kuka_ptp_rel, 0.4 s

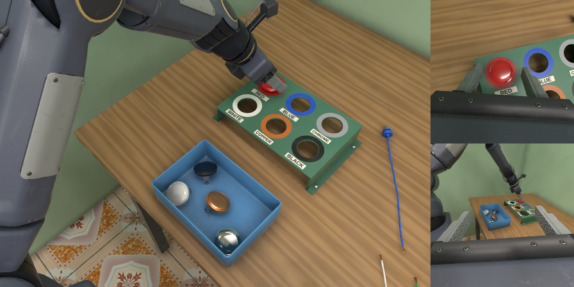R joints 21 16 8 122 64 77 30, 369 -82 293, 6 99 -9, 98 -4 21, 110. L joints 18 38 -26 84 50 25 105, 576 503 85, 59 4 -81, 7 -100 0, 66. Torso joints 496. Camera 280 11 656, 17 54 -82, 93 -36 -4

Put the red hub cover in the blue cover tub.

L: PTP_REL {A1 1.86, A2 1.72, A3 1.96, A4 -0.56, A5 1.55, A6 -1.32, A7 -2.13}
